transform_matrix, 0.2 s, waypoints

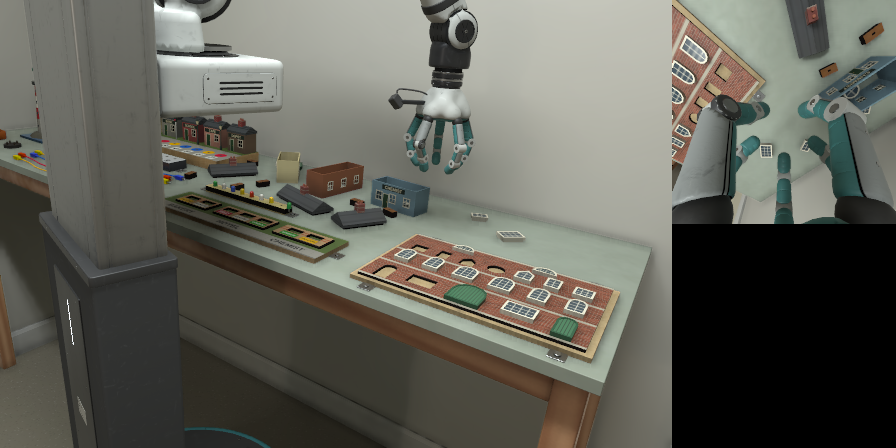R 517 -142 999, 0 0 -100, 100 10 0, 64, tips 0 -41 146, 38 -12 147, 23 32 147, -23 32 146, -38 -13 146. Base. Camera -315 -819 1244, 61 71 -35, 77 -63 6
matrix: -0.096 0.995 -0.002 0.517 0.995 0.096 -0.003 -0.142 -0.003 -0.002 -1.000 0.999; gripper: 0.064; thumb: 0.000 -0.041 0.146; index: 0.038 -0.012 0.147; middle: 0.023 0.032 0.147; ring: -0.023 0.032 0.146; little: -0.038 -0.013 0.146
base: 0.000 0.000 0.000

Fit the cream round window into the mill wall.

matrix: -0.090 0.996 -0.002 0.533 0.996 0.090 -0.002 -0.101 -0.002 -0.002 -1.000 0.988; gripper: 0.072; thumb: 0.000 -0.043 0.146; index: 0.042 -0.013 0.147; middle: 0.026 0.035 0.147; ring: -0.026 0.035 0.146; little: -0.041 -0.014 0.146
base: 0.000 -0.001 0.000
